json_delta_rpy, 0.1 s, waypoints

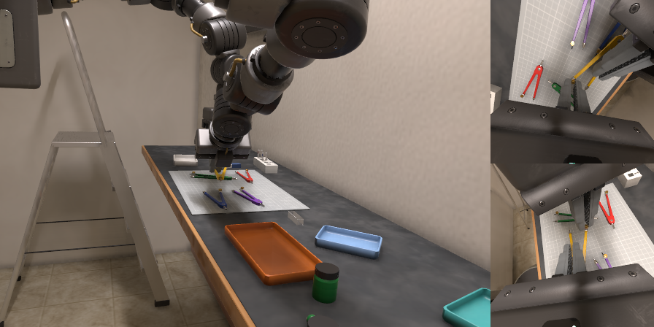R 488 -8 60, 21 71 -67, 96 -28 0, 5. L 531 30 68, 0 0 -100, -100 0 0, 7. Base. Camera 105 -786 257, 50 84 -21, 87 -50 6

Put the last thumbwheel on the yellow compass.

{"right": {"position": {"x": -0.1, "y": -0.1, "z": 0.5}, "rotation": {"roll": 0.1, "pitch": -0.1, "yaw": 0.1}, "grip": 0.00}, "left": {"position": {"x": -0.2, "y": 0.2, "z": 0.0}, "rotation": {"roll": -0.1, "pitch": -0.1, "yaw": 0.6}, "grip": 0.15}}
